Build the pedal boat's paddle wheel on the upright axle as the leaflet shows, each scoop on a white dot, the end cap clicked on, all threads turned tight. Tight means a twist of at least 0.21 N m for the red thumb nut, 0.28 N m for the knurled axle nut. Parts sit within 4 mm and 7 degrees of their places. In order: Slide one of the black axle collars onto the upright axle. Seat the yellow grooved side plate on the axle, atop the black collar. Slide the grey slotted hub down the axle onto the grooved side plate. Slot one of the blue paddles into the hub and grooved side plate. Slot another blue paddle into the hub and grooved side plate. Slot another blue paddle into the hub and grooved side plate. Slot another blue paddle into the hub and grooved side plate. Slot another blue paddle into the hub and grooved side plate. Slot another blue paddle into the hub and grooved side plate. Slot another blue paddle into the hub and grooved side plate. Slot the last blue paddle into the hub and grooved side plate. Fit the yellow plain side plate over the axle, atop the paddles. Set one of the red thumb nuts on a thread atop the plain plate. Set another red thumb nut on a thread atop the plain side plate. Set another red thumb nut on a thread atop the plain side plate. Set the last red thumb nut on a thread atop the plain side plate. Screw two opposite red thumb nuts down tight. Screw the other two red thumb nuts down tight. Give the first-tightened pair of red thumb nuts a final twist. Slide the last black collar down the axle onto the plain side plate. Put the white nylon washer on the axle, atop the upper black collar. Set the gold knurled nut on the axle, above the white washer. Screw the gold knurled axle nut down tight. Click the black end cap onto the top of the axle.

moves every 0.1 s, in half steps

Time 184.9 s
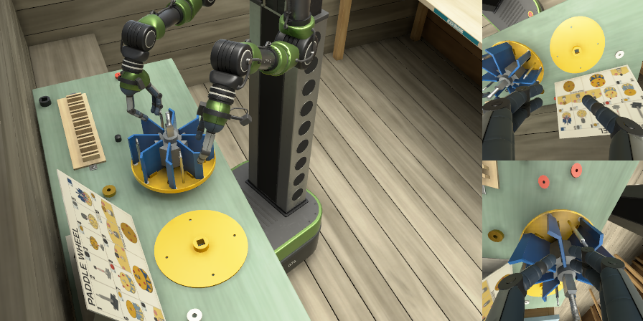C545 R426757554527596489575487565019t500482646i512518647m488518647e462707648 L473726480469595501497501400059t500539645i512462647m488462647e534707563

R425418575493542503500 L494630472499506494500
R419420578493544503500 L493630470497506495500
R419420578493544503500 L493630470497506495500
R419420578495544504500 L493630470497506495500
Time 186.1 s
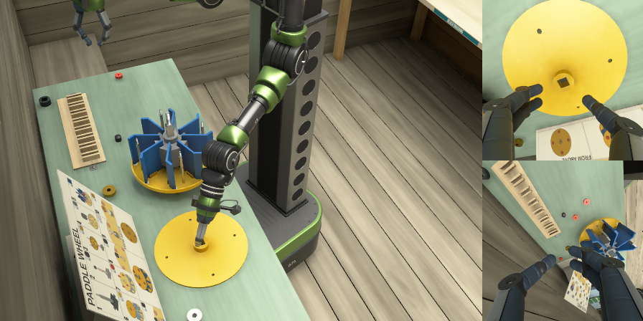C545 R386719590502594467600498500019t500482646i512518647m488518647e468707647 L469788466479598503486500401060t500539645i512462647m488462647e527707552

R434434566498536505500
R455454545500526504500
R477476526
hold
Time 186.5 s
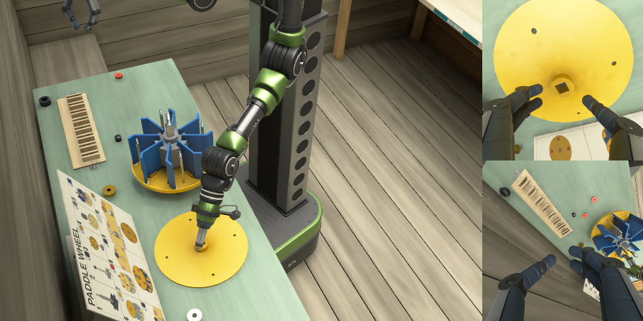C545 R377710599494594466599500483019t500482646i512518647m488518647e462707644 L469793466479598503486500401060t500539645i512462647m488462647e526707550

hold
hold
L502500499
hold
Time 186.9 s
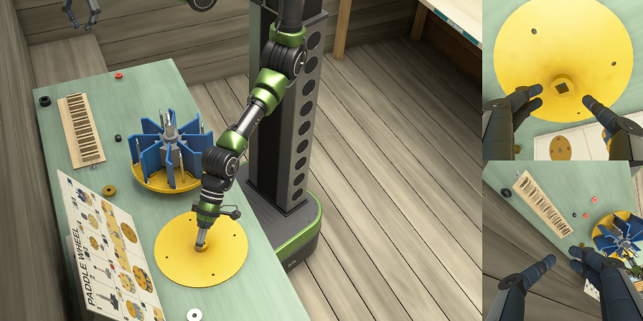C545 R377710599494594467598500483019t500482646i512518647m488518647e462707644 L469793465479598503486500401060t500539645i512462647m488462647e526707550

L500502500
L498514501
L498528501
L499540503
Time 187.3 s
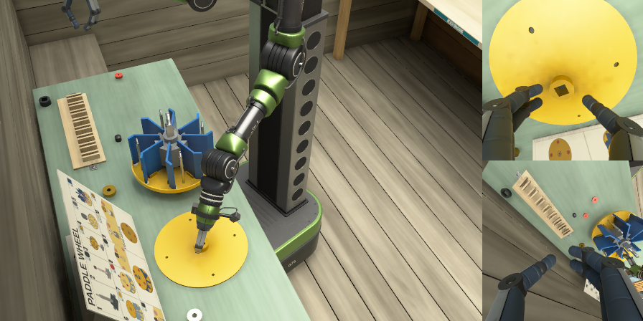C545 R377710599494594467598500483019t500482646i512518647m488518647e462707644 L469796465480598503486500401060t500539645i512462647m488462647e525707549

L501542502
L501534502t500496500i500503500m500503500
L501522502t500498500i500502500m500502500
Lt500496500i500503500m500503500
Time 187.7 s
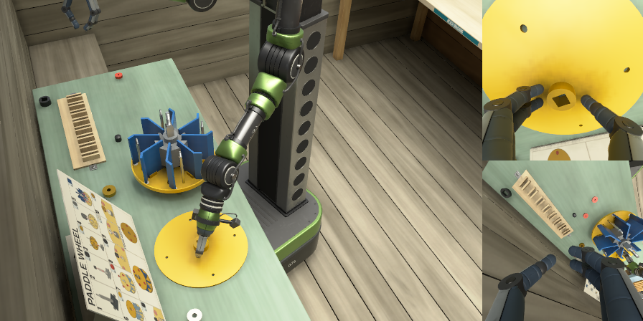C545 R377710599494594467598500483019t500482646i512518647m488518647e462707644 L469802465479598503486500401056t500537645i512464647m488464647e523706546

L501504502t500501500i500501500m500501500
Lt500501500
Lt500492500i500508500m500508500
Lt500488500i500512500m500512500
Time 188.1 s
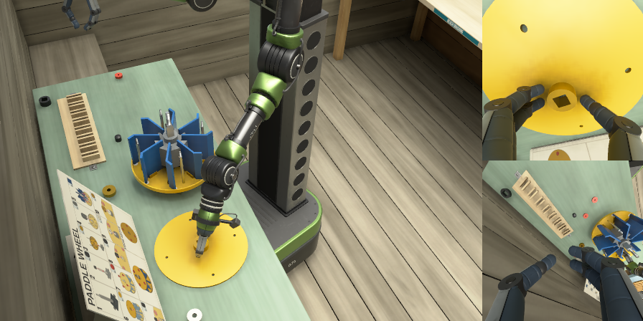C545 R377710599494594466598500483019t500482646i512518647m488518647e462707644 L469802466480598503486500401049t500533646i512466647m488468647e523706546

Lt500488500i500512500m500512500
Lt500495500i500507500m500506500
Lt500501500i500505500m500501500
Lt500494498i500504499m500506498
Lt500485495i500510497m500512496
Lt500476491i500516495m500518494
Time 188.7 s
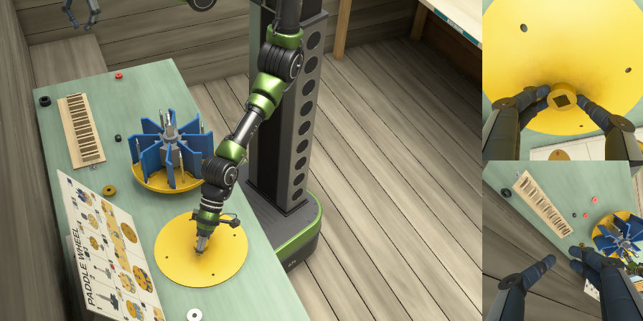C545 R377710599494594466598500483019t500482646i512518647m488518647e462707644 L469802466480598503486500401037t500527645i512474646m488474647e523706546

L502500499t500475491i500517495m500520494
Lt500476491i500517495
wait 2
R520516477 L503464501
R540534453 L502428499
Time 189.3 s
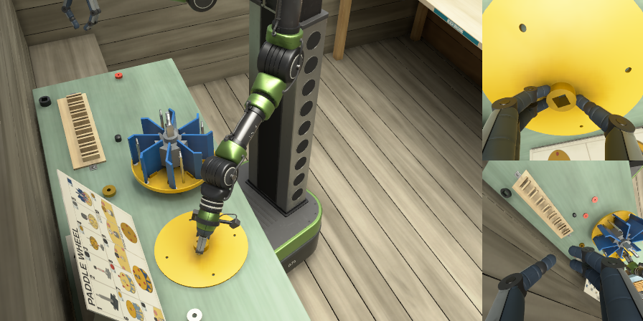C545 R377710598494594467598500483019t500482646i512518647m488518647e462707644 L469801466480598503486500401035t500526645i512474646m488474647e523706546

R560554430 L500390500
R570560423 L501372502
R570562423 L502364504
R562556431 L502362504
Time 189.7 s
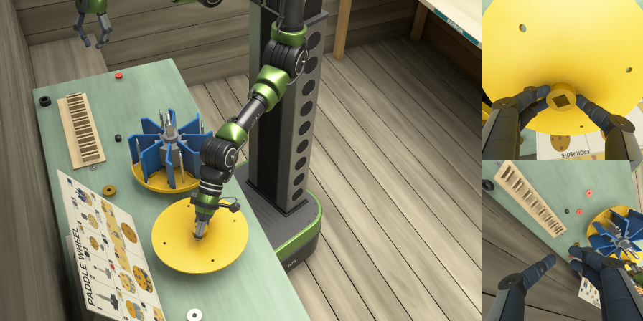C545 R388720586494594467598501482019t500482646i512518647m488518647e468707650 L469782465479598502486500401035t500526645i512474646m488474647e527707553

R542538454 L499362507
R522520476 L496364511
L488372532
L483384557
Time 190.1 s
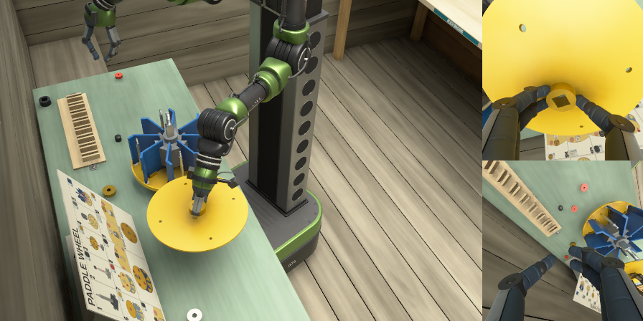C545 R393725579494594467598501483019t500482646i512518647m488518647e469706652 L468760467479598502486499401035t500526645i512474646m488474647e529707556

L474398581
L469408594
L467418604
L464424607
